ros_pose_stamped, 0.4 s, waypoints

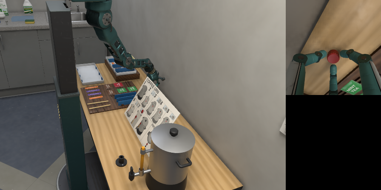R 528 215 789, 0 0 -100, -100 -8 0, 40, tips 0 -28 152, 24 14 153, -25 14 153. Base. Camera -227 -1228 1734, 37 77 -52, 92 -39 6
pose: {position: {x: 0.5275, y: 0.2153, z: 0.7889}, orientation: {x: 0.736, y: -0.677, z: -0.001, w: 0.000}}
gripper: {position: 0.0398}
thumb: {thumb_x: 0.0000, thumb_y: -0.0282, thumb_z: 0.1523}
index: {index_x: 0.0240, index_y: 0.0139, index_z: 0.1528}
middle: {middle_x: -0.0249, middle_y: 0.0144, middle_z: 0.1525}
base: {forward: 0.0000, left: 0.0000, turn_left: 0.000}

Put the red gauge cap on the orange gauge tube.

pose: {position: {x: 0.5267, y: 0.2158, z: 0.7808}, orientation: {x: 0.736, y: -0.677, z: 0.000, w: 0.000}}
gripper: {position: 0.0117}
thumb: {thumb_x: 0.0000, thumb_y: -0.0197, thumb_z: 0.1518}
index: {index_x: 0.0148, index_y: 0.0079, index_z: 0.1516}
middle: {middle_x: -0.0158, middle_y: 0.0094, middle_z: 0.1512}
